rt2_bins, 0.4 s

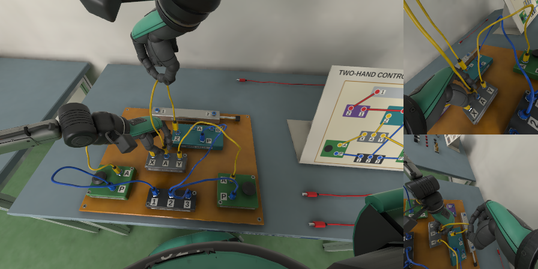R 407 4 1104, 0 0 -100, 82 57 0, 0, tips 17 39 107, 19 52 107, 7 45 63, -10 43 56, -22 42 51. L 388 32 894, -14 -23 -96, -72 69 -6, 6, tips 16 -36 124, 24 -56 125, 7 -57 126, -10 -40 59, -21 -40 53. Base. Head -11 49. Camera 116 -15 1317, 57 -13 -81, -20 -98 2

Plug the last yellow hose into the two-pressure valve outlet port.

0 128 128 128 128 128 128 255 128 128 128 128 128 128 128 128 128 128 128 128 128 128 128 128 128 128 128 128 128 255 128 129 128 128 128 128 128 129 127 128 128 127 128 127 126 128 128 128 128 128
